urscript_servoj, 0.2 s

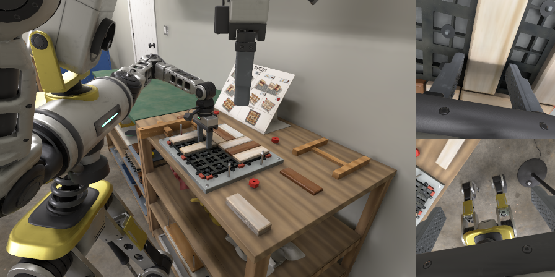R joints 152 15 -121 75 -32 100 -132, 394 -86 1258, 0 0 -100, 0 -100 0, 110. L joints 63 96 -72 130 86 -81 -107, 286 372 900, 0 0 -100, -61 79 0, 54. Torso joints 392. Base. Camera 378 -479 1364, -8 88 -46, 99 10 2
servoj([2.6501, 0.2704, -2.1158, 1.3048, -0.5647, 1.7526, -2.3118]) # right
rq_move(0) # right
servoj([1.0929, 1.6702, -1.2651, 2.2756, 1.4970, -1.4138, -1.8617]) # left
rq_move(130) # left
set_torso([0.392])
set_base([0.000, 0.000, 0.0000])

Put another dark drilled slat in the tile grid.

servoj([2.6509, 0.2715, -2.1157, 1.3063, -0.5646, 1.7523, -2.3114]) # right
servoj([1.1270, 1.6862, -1.2153, 2.2805, 1.5543, -1.4755, -1.8410]) # left
set_base([0.000, 0.000, -0.0002])
